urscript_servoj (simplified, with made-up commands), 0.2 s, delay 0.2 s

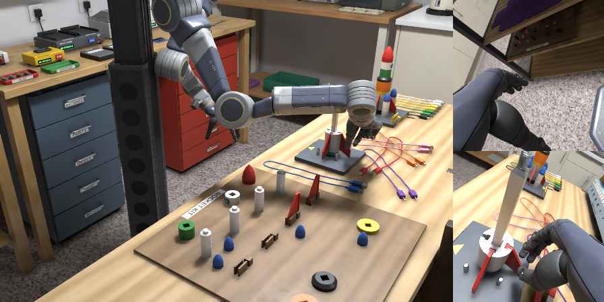R joints 33 45 -33 57 67 -87 -57, 555 -199 870, -17 22 -96, 54 84 10, 12, tips 15 32 124, 24 59 126, 6 59 125, -10 43 56, -22 41 51. L joints 66 -41 18 94 58 -62 -113, 124 254 652, 0 0 -100, -100 0 0, 96, tips 15 12 123, 21 -106 124, 4 -106 125, -13 -107 122, -28 -104 102. Torso joints 609. Base. Camera 360 -1380 1428, -12 88 -45, 99 13 -1
right: servoj([0.5685, 0.7877, -0.5846, 0.9867, 1.1701, -1.5134, -0.9941])
right: rq_move(223)
right: set_thumb([0.015, 0.032, 0.124])
right: set_index([0.024, 0.059, 0.126])
right: set_middle([0.006, 0.059, 0.125])
right: set_ring([-0.010, 0.043, 0.056])
right: set_little([-0.022, 0.041, 0.051])
left: servoj([1.1565, -0.7203, 0.3219, 1.6334, 1.0081, -1.0825, -1.9661])
left: rq_move(0)
left: set_thumb([0.015, 0.012, 0.123])
left: set_index([0.021, -0.106, 0.124])
left: set_middle([0.004, -0.106, 0.125])
left: set_ring([-0.013, -0.107, 0.122])
left: set_little([-0.028, -0.104, 0.102])
set_torso([0.609])
set_base([0.000, 0.000, 0.0000])

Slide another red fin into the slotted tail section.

right: servoj([0.6695, 0.8467, -0.5587, 1.0922, 1.1659, -1.5787, -0.8225])
right: rq_move(195)
right: set_thumb([0.015, 0.028, 0.124])
right: set_index([0.024, 0.065, 0.126])
right: set_middle([0.006, 0.066, 0.125])
right: set_ring([-0.010, 0.042, 0.064])
right: set_little([-0.021, 0.039, 0.056])
left: servoj([1.1565, -0.7242, 0.3239, 1.6402, 1.0092, -1.0859, -1.9647])
set_torso([0.607])
set_base([0.000, 0.000, 0.0003])
